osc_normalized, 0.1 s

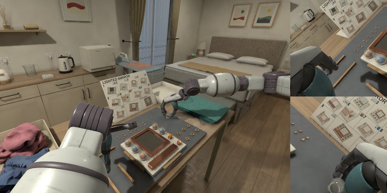R 767 -270 57, 2 0 -100, 96 26 2, 31, tips 21 32 153, 34 83 155, 9 83 155. L 648 277 171, 0 0 -100, -94 34 0, 119, tips 21 12 152, 30 -128 154, 6 -128 154. Base. Camera 259 440 599, 65 -62 -44, -68 -73 2

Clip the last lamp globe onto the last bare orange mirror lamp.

[-0.073, 0.082, 0.050, 0.001, -0.001, -0.124, 0.74, 0.006, 0.014, 0.000, 0.000, -0.006, 0.000, -0.006, -0.007, 0.000, 0.000, 0.000, 0.000, 0.000, 0.000, 0.000, -1.00, 0.000, 0.000, 0.000, 0.000, 0.000, 0.000, 0.000, 0.000, 0.000, 0.000, 0.000, 0.000]
